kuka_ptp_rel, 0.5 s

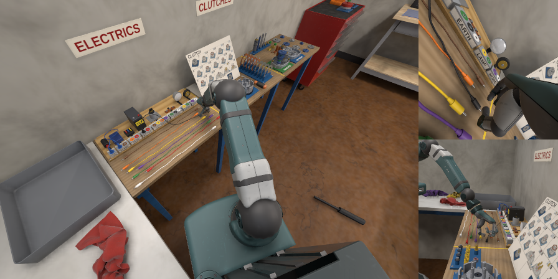R joints 5 60 77 -1 -33, 774 -65 877, 16 -34 -93, 93 36 3, 8, tips 17 31 106, 18 63 108, 6 43 74. Torso joints 686. Base. Camera 10 151 1629, 56 -18 -81, -30 -95 0

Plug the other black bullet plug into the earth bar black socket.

PTP_REL {A1 -0.57, A2 2.76, A3 -0.61, A4 -1.71, A5 2.17}
GRIP(7.6)
